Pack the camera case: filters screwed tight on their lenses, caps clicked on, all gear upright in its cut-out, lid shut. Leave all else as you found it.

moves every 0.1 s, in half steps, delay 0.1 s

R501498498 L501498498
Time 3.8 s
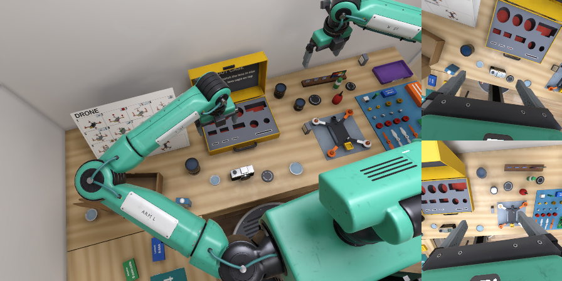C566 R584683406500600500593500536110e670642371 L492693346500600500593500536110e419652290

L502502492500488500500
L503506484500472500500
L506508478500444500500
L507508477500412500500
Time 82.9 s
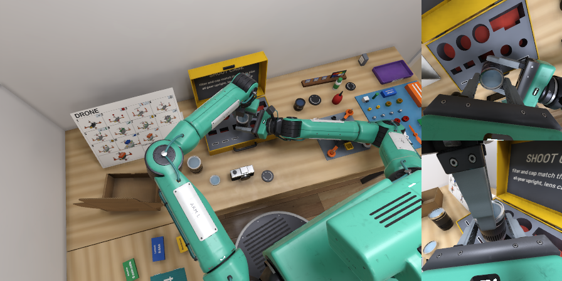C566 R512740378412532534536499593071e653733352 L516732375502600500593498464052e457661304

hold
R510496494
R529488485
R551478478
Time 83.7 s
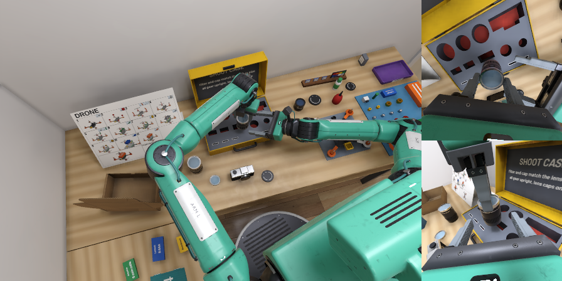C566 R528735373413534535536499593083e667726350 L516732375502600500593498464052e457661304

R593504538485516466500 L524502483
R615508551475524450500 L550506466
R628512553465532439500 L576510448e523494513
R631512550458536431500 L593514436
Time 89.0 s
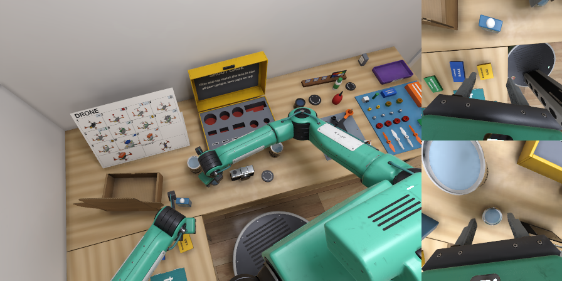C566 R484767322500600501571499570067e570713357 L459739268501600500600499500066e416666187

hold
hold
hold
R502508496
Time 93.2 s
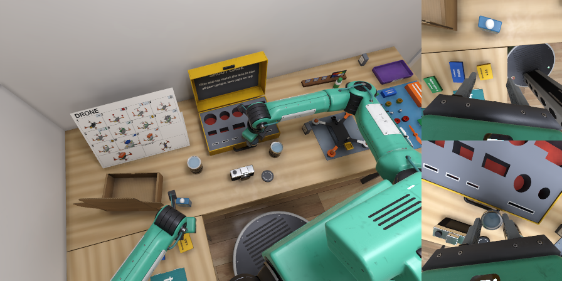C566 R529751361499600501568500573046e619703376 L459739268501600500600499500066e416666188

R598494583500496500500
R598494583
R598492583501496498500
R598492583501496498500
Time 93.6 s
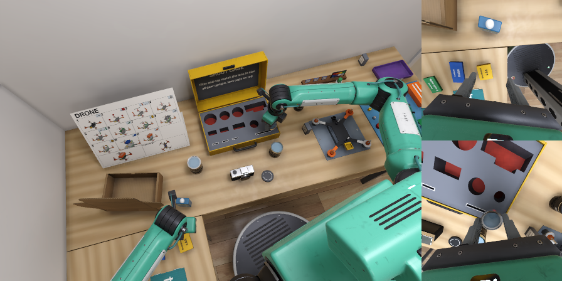C566 R550750379500600501566500575046e641698375 L459739268501600500600499500066e416666188

R597494584
R597494584500498500500
R596494582
R593496578
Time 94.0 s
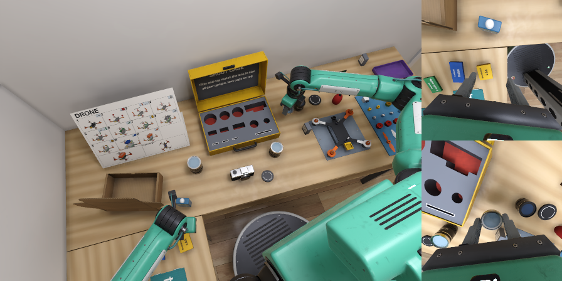C566 R570749397500600500564500577046e658693371 L460739268501600500600499500066e416666188

R583502571
R560514551503498499500
R537526529
R517534510
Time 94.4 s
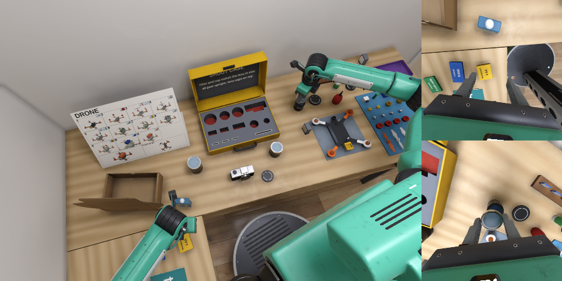C566 R585751410500600501563499577046e668690367 L460739268501600500600499500066e416666188

R505532503
R501518498
hold
hold
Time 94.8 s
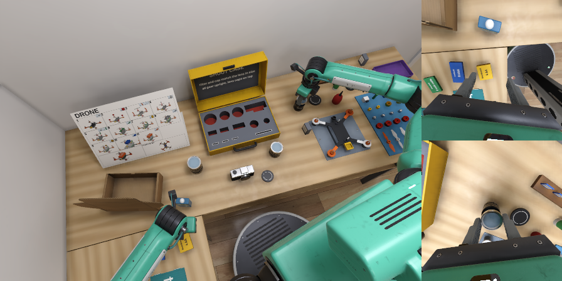C566 R586756411500600501564499577046e668692366 L460739268501600500600499500066e416666188

R501498498
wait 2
R499500497
hold
R499498497
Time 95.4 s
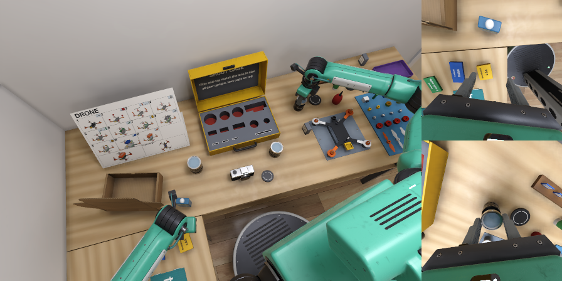C566 R586757411500600501564499577046e668692366 L460739268501600500600499500066e416666188

hold
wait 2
R500506500
R500516500
R500520500
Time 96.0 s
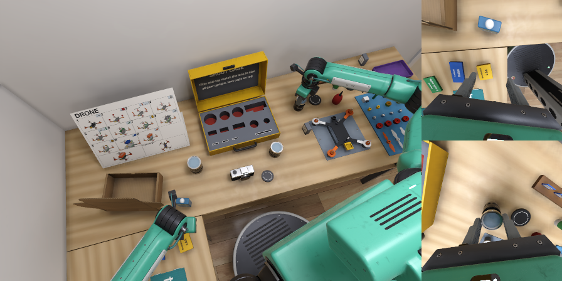C566 R586758411500600501564499577046e668692366 L460739268501600500600499500066e416666188

R500516500
R501512498499500502500
R501508498499506502500
R502508496498532499500
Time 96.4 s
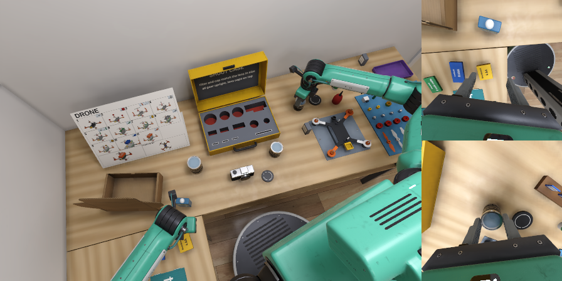C566 R586760412500600501564499577046e667693366 L460739268501600500600499500066e416666188

R501508498498562499500
R501508498498588499500
R501508498500602500500
R501508498500610500500
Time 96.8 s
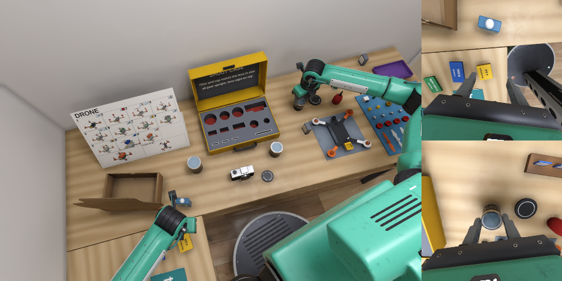C566 R586760412501600500592499538046e667694366 L460739268501600500600499500066e416666188

R501508498500612500500
R501508498499612502500
R501508498499612502500
R501508498500612500500e498506499
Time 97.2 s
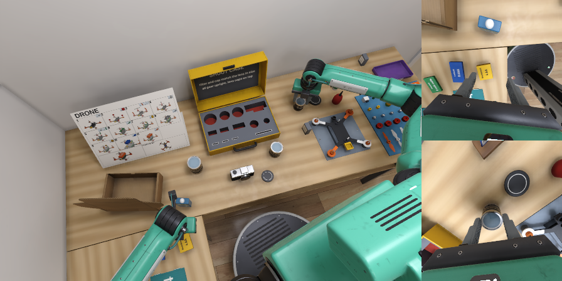C566 R586761412500600500592500461046e667696366 L460739268501600500600499500066e416666188

R501508498500612500500
R501508498500612500500
R501508498500612500500
R503508499500612500500
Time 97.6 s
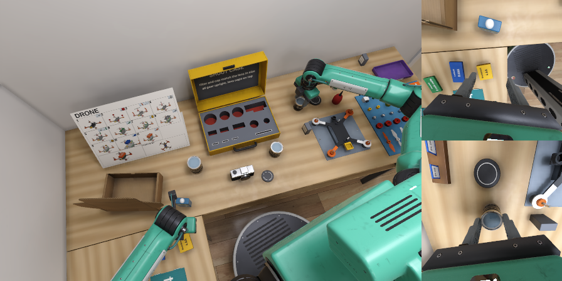C566 R586761412500600500535500406046e667698365 L460739268501600500600499500066e416666188

R503508499500612500500
R503508499500612500500
R503508499500612500500
R503508499500612500500
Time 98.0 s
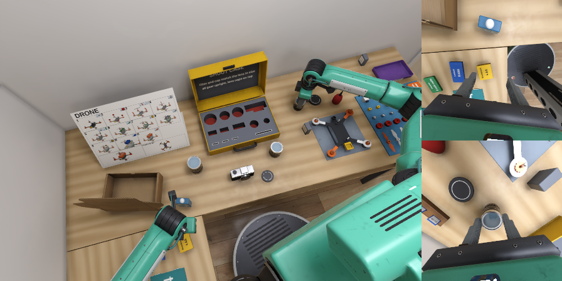C566 R586761412499600500457499410046e667700365 L459739268501600500600499500066e416666188

R503508499500612500500
R503508499500612500500
R503508499500612500500
R503508499500612500500
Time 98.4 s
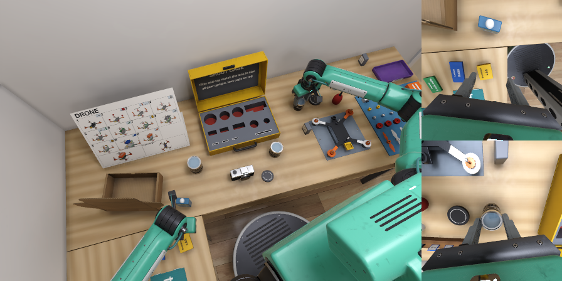C566 R586761412499600500405499468046e667702364 L459739268501600500600499500066e416666188

R503508499500612500500
R503508499498612499500e496510498
R504508497498612499500
R504508497500612500500
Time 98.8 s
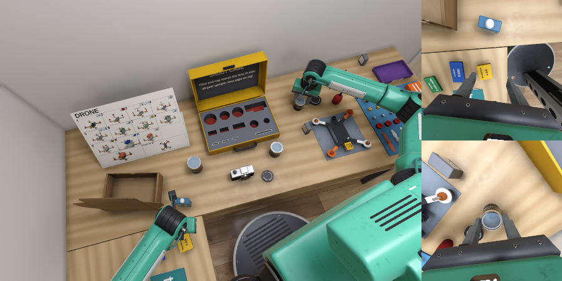C566 R586761412499600500411499546046e666704363 L459739268501600500600499500066e416666188

R504508497500612500500
R504508497498612499500
R504508497498610499500
R504508497498598499500
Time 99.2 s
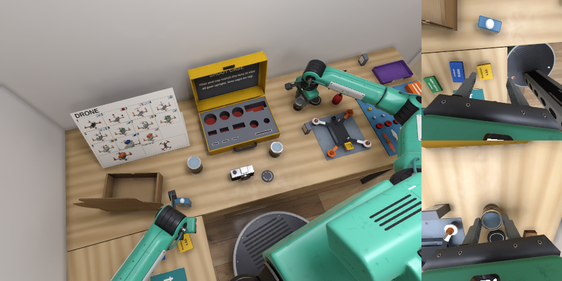C566 R586761412500600501471499596046e666707362 L459739268501600500600499500066e416666188

R504508497500582500500
R504508497500550500500
hold
hold
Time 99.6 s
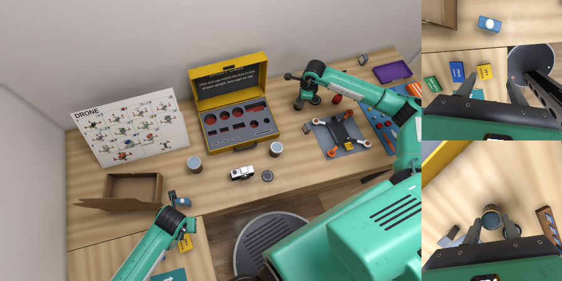C566 R586761412500600501518499598046e665710361 L459739268501600500600499500066e416666188

hold
R504490497 L516498512502500501511
R500470496498498499500 L534500532
R486450487500484500500 L556500558509498500500
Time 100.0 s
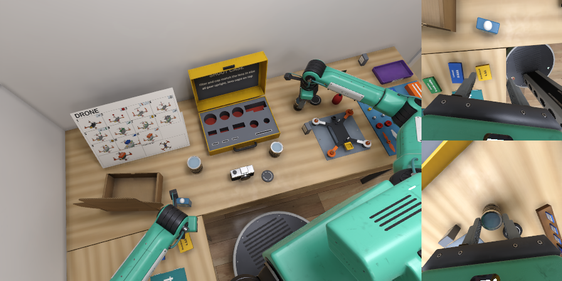C566 R586760411500600501519499598046e665710361 L461739270500600501600500500076e415666190

R473444474500462500500 L572500581515494501500
R465448463500432500500 L577500593522492500500
R462454459499406502500 L579500598527488500500
R465462461499394502500 L579498603535486501500
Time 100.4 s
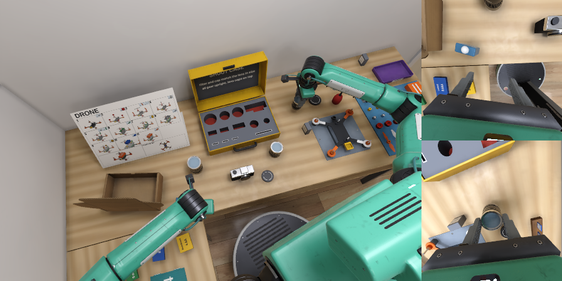C566 R580749406500600501483499598046e664707364 L476740287500599512600500504077e411661215

R469466467500390500500 L579498604539484503500
R472472471500390500500 L577498603542484505500
R473474474500390500500 L578496602548482507500
R476476475500390500500 L581494599551480509500
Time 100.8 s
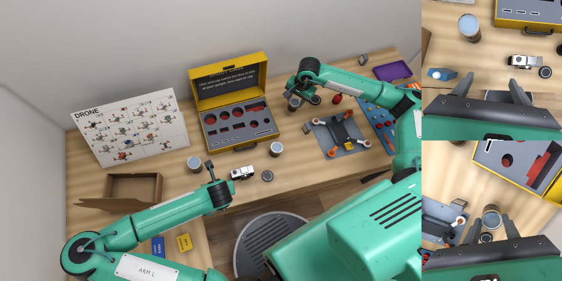C566 R573743399500600500417499556046e661704367 L491740309494593537599500516077e414663245

R478476476500390500500e489494508 L585492596553478510500e575556658
R480476477501390503500e488482512 L588492589554478513500
R480478477499390502500e487476514 L592490582554478517500
R480478477500390500500 L595488575553478519500
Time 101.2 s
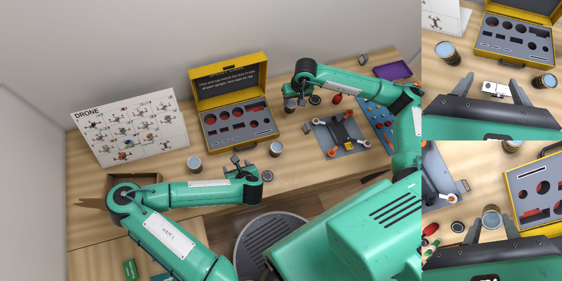C566 R569739395499600500402499479046e658701369 L509739329479572566595500531077e429674278

R478478476500390500500 L598488569549478517500e660520637
R478478476502390501500 L599490566543482516500e679470626
R480478477502390501500 L598488565534486516500e683436604
R482478478500390500500 L589492560523490511500e665432573
